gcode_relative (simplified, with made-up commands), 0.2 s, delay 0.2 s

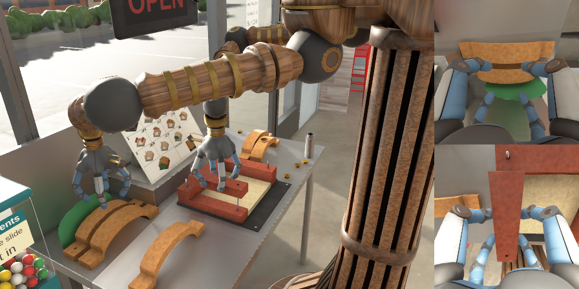R 422 136 142, -1 4 -100, -71 -70 -2, 75, tips 0 -47 178, 47 1 178, 2 47 178, -45 -2 178. L 701 403 158, 0 0 -100, -70 71 0, 92, tips 0 56 179, 56 0 179, 0 -56 179, -56 0 179. Base. Camera -125 1025 787, 47 -77 -43, -86 -50 -4

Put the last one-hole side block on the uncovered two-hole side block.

T1 G91 G1 X0.1 Y0.1 Z-3.0 A0.0 B0.0 C0.0 S59.7
T2 G91 G1 X0.0 Y0.0 Z0.0 A0.0 B0.0 C0.0 S91.7
